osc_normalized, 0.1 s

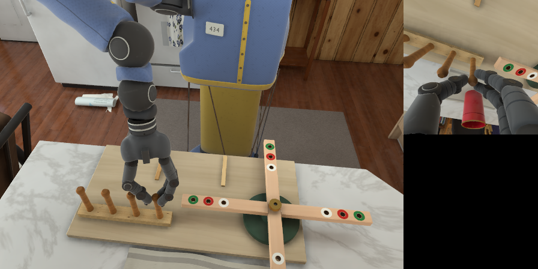R 764 -103 133, 33 12 -94, -35 94 0, 11, tips 0 -16 176, 15 16 177, -15 17 178. Base. Camera 1133 89 764, -68 -13 -72, -19 98 0

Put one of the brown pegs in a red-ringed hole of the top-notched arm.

[0.000, 0.000, 0.000, 0.000, 0.000, 0.000, 1.00, 0.000, 0.056, -0.031, 0.000, -0.049, -0.021, 0.000, -0.043, -0.019, 0.000, 0.000, 0.000]
